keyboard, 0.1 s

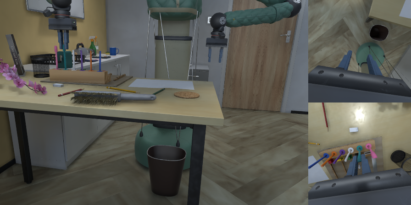R -409 51 1081, -1 100 -5, -99 0 17, 12. L 344 117 1316, 0 100 0, -98 0 18, 46. Base. Camera 958, 1 27 96, 100 -2 0

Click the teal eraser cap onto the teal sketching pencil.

R> d1 f1 z11
